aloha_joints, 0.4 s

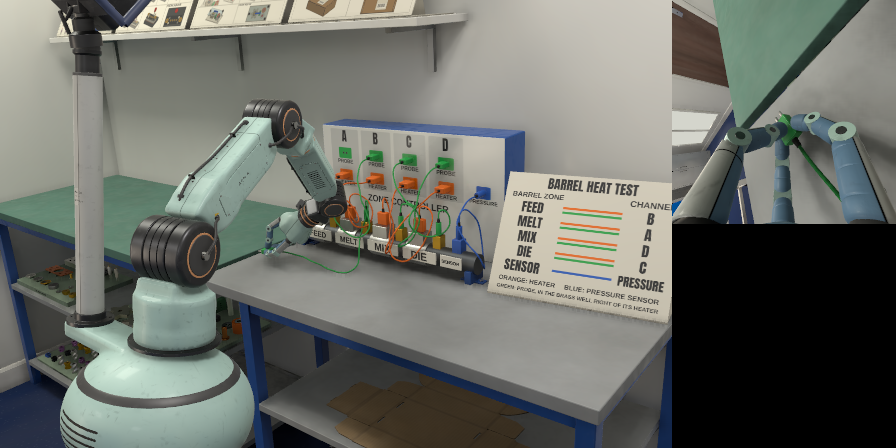R joints -14 48 82 -119 -63 -133, 482 338 842, -22 77 -60, 17 -57 -80, 12, tips 0 -4 144, 17 8 145, -18 8 145. Torso joints 215. Base. Camera -675 -977 1443, 70 65 -30, 66 -75 -7
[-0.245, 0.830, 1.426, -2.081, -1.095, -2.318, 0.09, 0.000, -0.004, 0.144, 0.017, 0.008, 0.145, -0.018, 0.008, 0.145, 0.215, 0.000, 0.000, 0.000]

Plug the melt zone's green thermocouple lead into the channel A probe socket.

[-0.247, 0.806, 1.443, -2.078, -1.087, -2.315, 0.00, 0.000, 0.001, 0.142, 0.002, 0.003, 0.138, -0.003, 0.003, 0.138, 0.215, 0.000, 0.000, 0.000]
